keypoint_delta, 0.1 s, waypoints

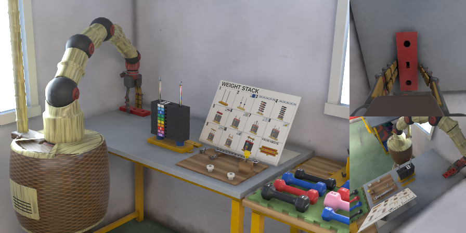R -216 815 2707, 0 100 0, -66 0 -75, 68. Base. Camera 1562, 0 30 95, 100 -1 0

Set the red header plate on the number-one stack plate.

R499502499501499502502501501 B500500500
